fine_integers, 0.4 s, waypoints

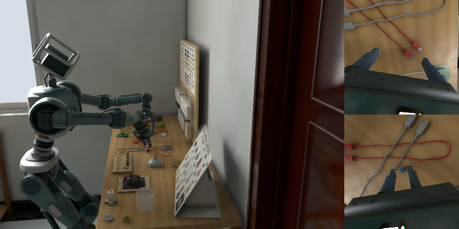R 509 128 52, 27 32 -91, 74 -67 -1, 31. L 498 311 82, -12 -27 -95, -91 41 0, 109. Base. Camera 440 -1783 805, 11 95 -29, 99 -12 -1
50903,12826,5210,-26489,-11711,-5770,3080,49798,31142,8233,15584,-24177,2369,10940,0,0,0

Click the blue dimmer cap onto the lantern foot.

51135,13222,4480,-26479,-11557,-5970,3080,49775,31634,8317,15858,-23880,2561,10940,-23,4,-1
